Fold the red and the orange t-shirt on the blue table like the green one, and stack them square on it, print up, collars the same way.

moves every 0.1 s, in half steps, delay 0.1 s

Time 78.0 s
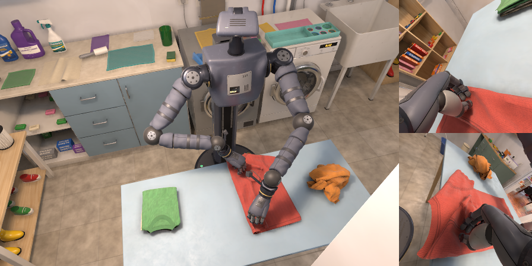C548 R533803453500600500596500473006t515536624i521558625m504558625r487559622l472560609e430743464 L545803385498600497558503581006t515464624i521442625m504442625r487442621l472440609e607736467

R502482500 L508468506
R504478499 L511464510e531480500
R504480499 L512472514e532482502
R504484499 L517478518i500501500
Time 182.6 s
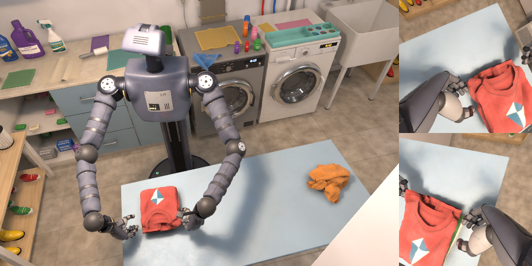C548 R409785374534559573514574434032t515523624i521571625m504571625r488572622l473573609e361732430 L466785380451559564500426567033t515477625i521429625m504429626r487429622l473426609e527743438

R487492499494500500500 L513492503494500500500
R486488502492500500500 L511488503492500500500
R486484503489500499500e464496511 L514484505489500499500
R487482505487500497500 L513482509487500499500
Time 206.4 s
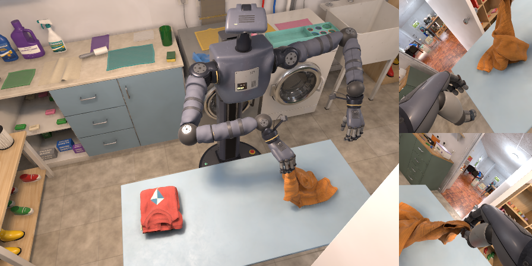C548 R577741412517596477555471422000t516548621i520562626m503558624r488554622l472557609e475713439 L664761469500600500504500600049t515485625i521421625m504421626r487420622l472419609e677690569

R487440497492496494500
R489440497492496494500
R491442496492498494500
R491442496493498496500
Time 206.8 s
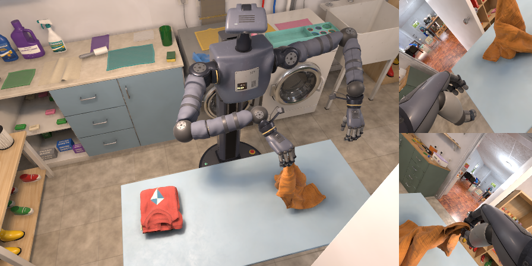C548 R575728411522593472556464425000t516548621i520562626m503558624r488554622l472557609e471709439 L664761469500600500504500600049t515485625i521421625m504421626r487420622l472419609e677690569

R491442498493498496500e490470501
R491442498492498494500e486472502
R491444498492498494500e486478502
R493446496492496494500e492480502
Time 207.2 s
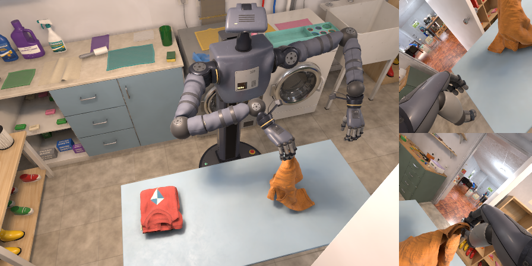C548 R574717410525591467555459428000t516548621i520562626m503558624r488554622l472557609e469704439 L664761469500600500504500600049t515485625i521421625m504421626r487420622l472419609e677689569

R493442496492496494500e492478502
R493442496492498494500e490478502
R493444498492498494500
R493444498492498494500
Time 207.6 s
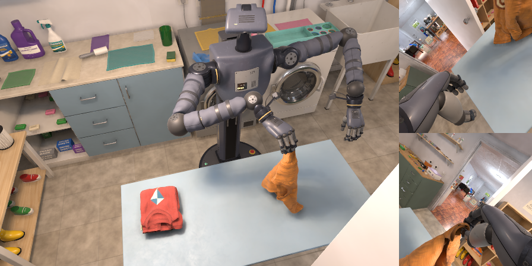C548 R572704409530588463555452431000t516548621i520562626m503558624r488554622l472557609e467700439 L664761469500600500504500600049t515485625i521421625m504421626r487420622l472419609e677690569

R493444498493498496500
R493444498492498494500
R495446497492498494500
R495446497494498493500
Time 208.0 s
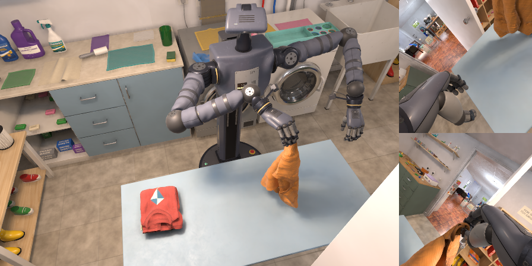C548 R571691408535584458553445436000t516548621i520562626m503558624r488554622l472557609e466695440 L664761469500600500504500600049t515485625i521421625m504421626r487420622l472419609e677690569

R496444499494498493500
R498444499492498494500e497476503
R498444499492498494500
R498444499492500494500
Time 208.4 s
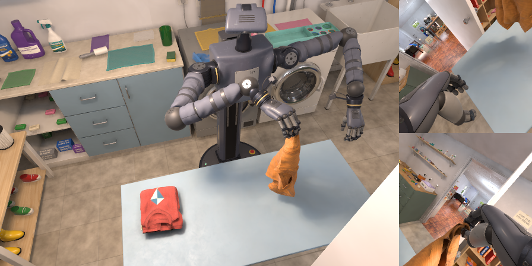C548 R570680408539580455552440439000t516548621i520562626m503558624r488554622l472557609e466692440 L664761469500600500504500600049t515485625i521421625m504421626r487420622l472419609e677690569

R498450499495500495500
R500468498495498497500
hold
hold
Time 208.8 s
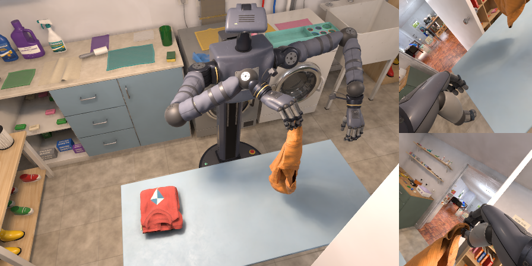C548 R570670407542577451550436442000t516548621i520562626m503558624r488554622l472557609e466688441 L664761469500600500504500600049t515485625i521421625m504421626r487420622l472419609e677690569

R498500500
hold
hold
hold
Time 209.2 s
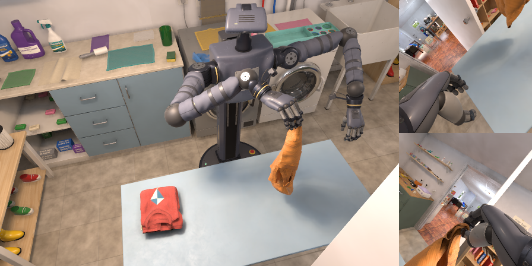C548 R570670407542577451550436442000t516548621i520562626m503558624r488554622l472557609e466688441 L664761469500600500504500600049t515485625i521421625m504421626r487420622l472419609e677690569

hold
hold
hold
hold
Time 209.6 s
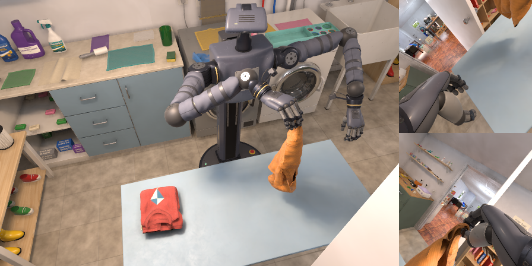C548 R570670407542577451550436442000t516548621i520562626m503558624r488554622l472557609e466688441 L664761469500600500504500600049t515485625i521421625m504421626r487420622l472419609e677690569

hold
hold
hold
hold
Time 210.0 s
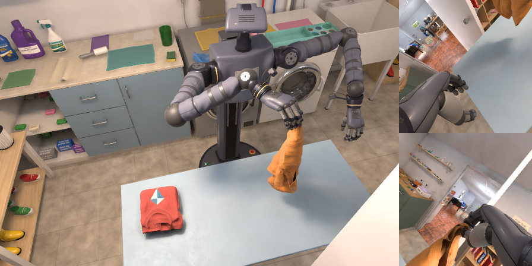C548 R570670407542577451550436442000t516548621i520562626m503558624r488554622l472557609e466688441 L664761469500600500504500600049t515485625i521421625m504421626r487420622l472419609e677690569

hold
hold
hold
hold
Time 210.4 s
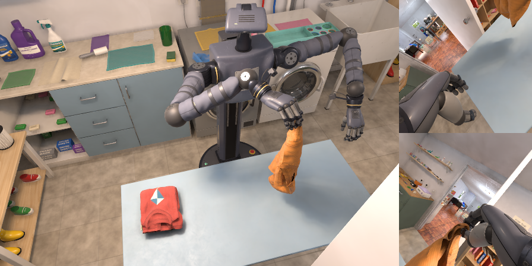C548 R570670407542577451550436442000t516548621i520562626m503558624r488554622l472557609e466688441 L664761469500600500504500600049t515485625i521421625m504421626r487420622l472419609e677690569

hold
hold
hold
hold
hold
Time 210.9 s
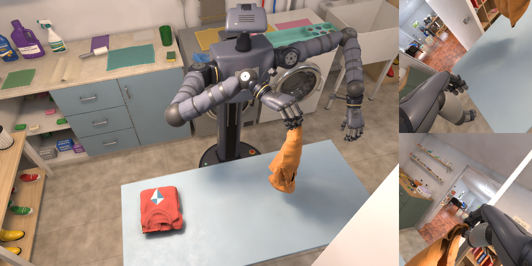C548 R570670407542577451550436442000t516548621i520562626m503558624r488554622l472557609e466688441 L664761469500600500504500600049t515485625i521421625m504421626r487420622l472419609e677690569

hold
hold
hold
hold
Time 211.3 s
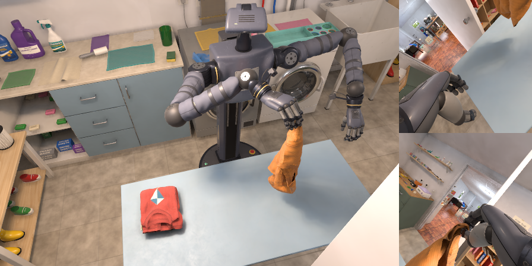C548 R570670407542577451550436442000t516548621i520562626m503558624r488554622l472557609e466688441 L664761469500600500504500600049t515485625i521421625m504421626r487420622l472419609e677690569

hold
L491496488494508500500t500501500i500498500m500499500r500499500l500499500
L479490474488514501500t500502500m500498500r500498500l500498500
L476488469486518502500i500498500
L476490469486518502500t500502500i500498500m500498500r500498500l500498500
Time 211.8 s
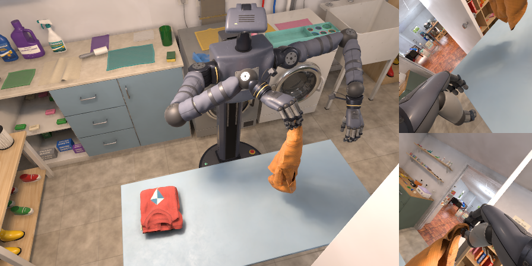C548 R570670407542577451550436442000t516548621i520562626m503558624r488554622l472557609e466688441 L662760466500600496509505599051t515486625i521420625m504420626r487420622l472418609e678691568

L476490469484518504500
L476490469484518504500t500502500i500498500r500498500l500498500
L478488471484518504500m500499500
L476490469486518503500t500502500m500498500
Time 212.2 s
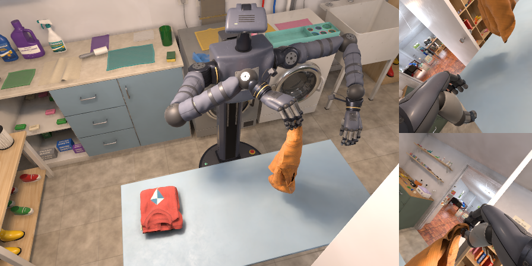C548 R570670407542577451550436442000t516548621i520562626m503558624r488554622l472557609e466688441 L657758459496599485523516596055t515488625i521418625m504418626r487418622l472415609e679697566

L478490469486518503500i500499500r500499500
L478490469487518505500t500502500i500498500r500498500l500499500
L478490471485518506500
L476490471485518506500t500502500m500498500l500498500
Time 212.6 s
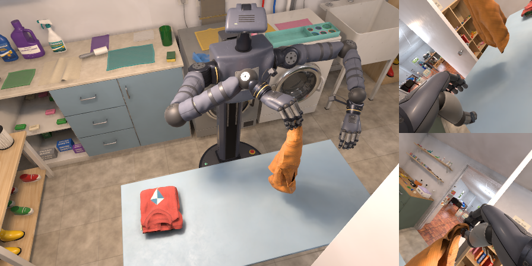C548 R570670407542577451550436442000t516548621i520562626m503558624r488554622l472557609e466688441 L652756452491597476535526590058t515490625i521417625m504416626r487416622l472414609e679704562

L476490469487518507500i500499500
L478490469487518507500t500502500i500498500r500498500
L478490469487518507500l501499500
L478490469487518507500m500498500
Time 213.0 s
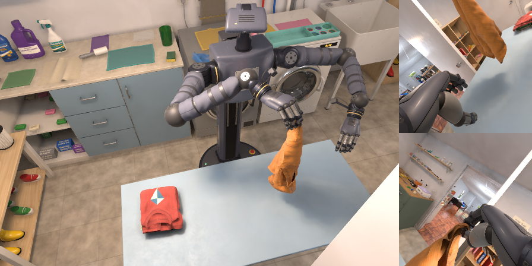C548 R570670407542577451550436442000t516548621i520562626m503558624r488554622l472557609e466688441 L646753445482593468545537581062t515492625i521415625m504415626r487414622l472412609e679713557

L478490469487518507500t500501500i500499500
L478490469488518509500t500502500i500499500r500499500l500499500
L478490469488518509500i500499500
L479490468488518509500t500502500i500498500m500498500r500498500l500498500
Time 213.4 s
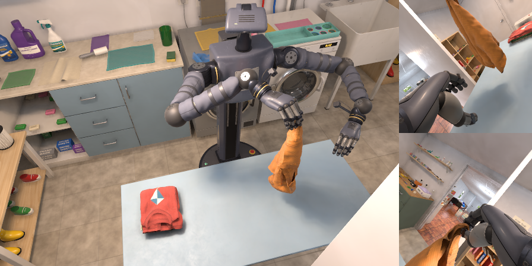C548 R570670407542577451550436442000t516548621i520562626m503558624r488554622l472557609e466688441 L640751437470588462554548569065t515493625i521413625m504413626r487413622l473410609e677726547

L479490468488518509500
L477492467490518511500t500502500i500498500r500498500l500498499
L477490467490518511500e483530451
L480490470490516511500l500500501
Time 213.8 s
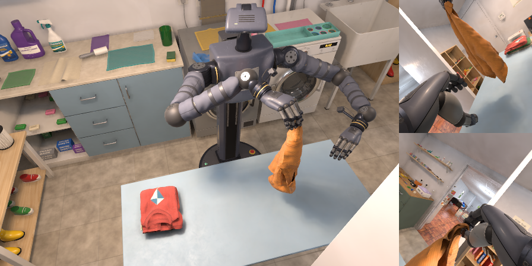C548 R570670407542577451550436442000t516548621i520562626m503558624r488554622l472557609e466688441 L636749430460583460558556559069t515495625i521411625m504411626r487411622l473409608e674733540

L487494483493510506500l500500501
hold
hold
hold
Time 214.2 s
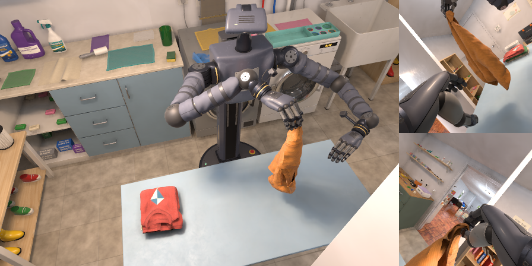C548 R570670407542577451550436442000t516548621i520562626m503558624r488554622l472557609e466688441 L633747426453579460560562551070t515496625i521411625m504411626r487410622l473409609e671736533

L500500500
Ll500501500
L500500498
L502500500l500501501
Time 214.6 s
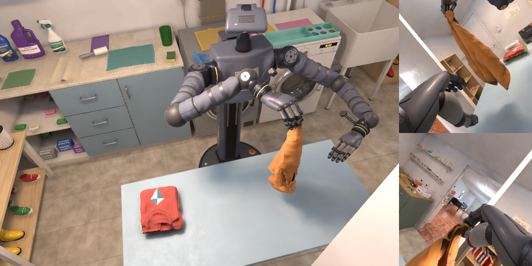C548 R570670407542577451550436442000t516548621i520562626m503558624r488554622l472557609e466688441 L633747426453579460560562551070t515496625i521411625m504411626r487410622l473409608e671736533

hold
L500500500
Ll500499500
hold
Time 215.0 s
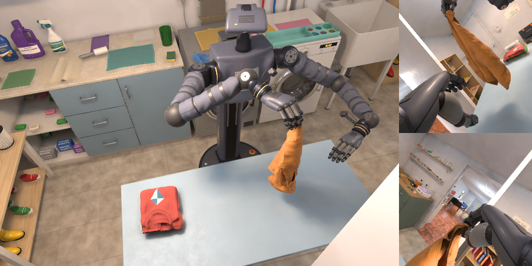C548 R570670407542577451550436442000t516548621i520562626m503558624r488554622l472557609e466688441 L633748426453579460560562551070t515496625i521411625m504411626r487410622l473410609e671736533

R476500496
R435500490
R407500484e419510531
R399500484
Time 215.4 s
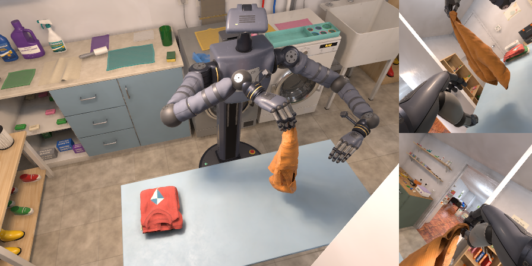C548 R562670405542577451550436442000t516548621i520562626m503558624r488554622l472557609e461690442 L634748426453579460560562551070t515496625i521411625m504411626r487410622l472410609e671736533

R403500485502500500500
R412502485
R420504485
R422504485
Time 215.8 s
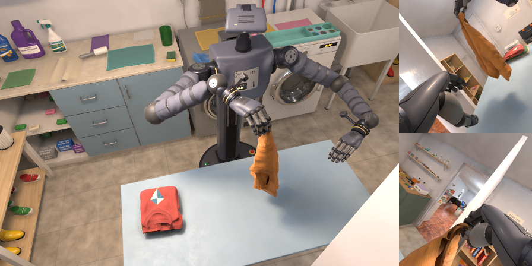C548 R542671402542577452550436442000t516548621i520562626m503558624r488554622l472557609e444693450 L633748426453579460560562551070t515496625i521411625m504411626r487410622l472410609e671736533

R424504486
R429504487500500502500
R437506489
R446506491502500501500
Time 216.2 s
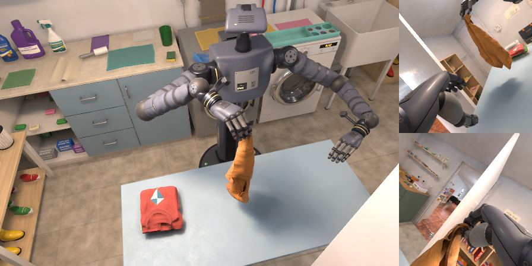C548 R524672398542577452551436442000t516548621i520562626m503558624r488554622l472557609e431697461 L633748426453579460560562551070t515496625i521411625m504411626r487410622l472410609e671736533

R450508492e471500532
R455508493
R461508493
R467510494502500501500
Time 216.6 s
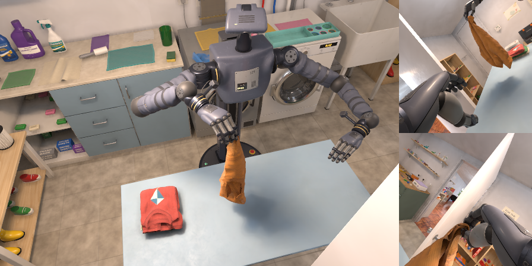C548 R515673397541578453551437441000t516548621i520562626m503558624r488554622l472557609e426697466 L633748426453579460560562551070t515496625i521411625m504411626r487410622l472410609e671736533

R476512494 L500500502
R483510496 L503502503502498500500
R487514499500502502500 L506502509503496497500t500499500i500501500m500501500
R492524500503500503500 L508502515503494497500t500494500i500504500m500502499
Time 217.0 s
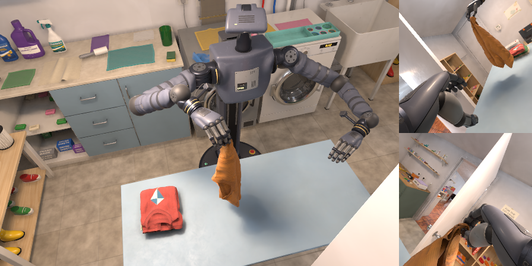C548 R510676396540579453551438440000t516548621i520562626m503558624r488554622l472557609e423698470 L634748427455580460560560553070t515496625i521411625m504411626r487410622l472410609e672735534

R494534500505500503500 L511502520503490495500t500499500i500501500m500501500r500501500
R496544499505500503500 L514504523505488495500t500495500i500503500m500501500
R498550499505500505500 L517504527509488494500t500501500i500499500r500502500l500501500
R498552499505500505500 L518506530508486492500
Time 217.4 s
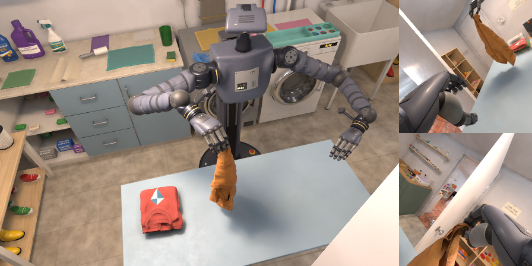C548 R509684396539581456553441439000t516548621i520562626m503558624r488554622l472557609e421700472 L636749431460582460558557559064t515492625i521414625m504413625r487411622l473410609e674733540

R502550501505500505500 L521506534508484492500t500501500i500499500m500501500r500502500
R509548504505500505500 L522506538510484491500i500501500
R519544503505500505500 L524506539512482491500t500499500r500502500l499498499
R530544505505500505500 L527508541512480491500t500494500i500504500m500502500
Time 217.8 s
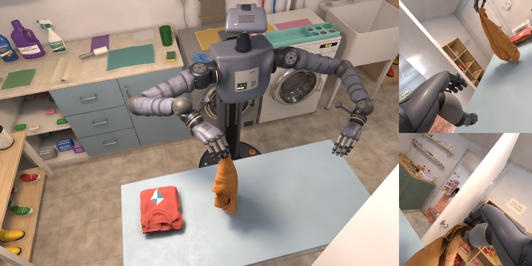C548 R510695396535584459555446436000t516548621i520562626m503558624r488554622l472557609e420702473 L641750438470587461554549569064t515493625i521413625m504413625r487413622l473414610e677724549

R539544509506500507500 L527508543512480491500t500500499i500501500m500501500r500502500l499499499
R546544509508500506500 L527510543515480492500t500495500i500503500m500503500l499498499
R548546510507500504500e518506475 L527508543515480492500t500500499i500501500r500502500l499497499
R548546509505500505500 L529508542515480492500t500496500i500502500m500501500l499498498
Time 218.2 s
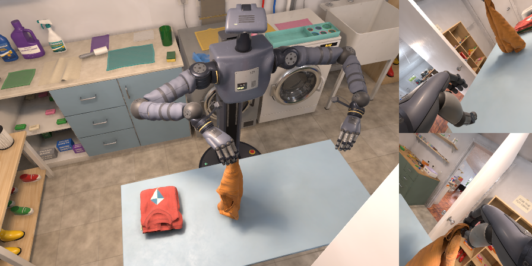C548 R519705398532588464557452434000t516548621i520562626m503558624r488554622l472557609e423704469 L648752448482593467545538581058t515489624i521416625m504416625r487415622l473417611e679710559

R548546510506500507500 L529508542515480492500t500501500i500501500r500502500l499496498
R548550510508500506500 L527508543515480494500t500500501i500501500m500501500l499498499
R548552510507500504500 L527510541515480494500t500498500i500501500r500502500l500501500
R551552512505500505500 L526508539515482494500t500492500i500503500m500502500
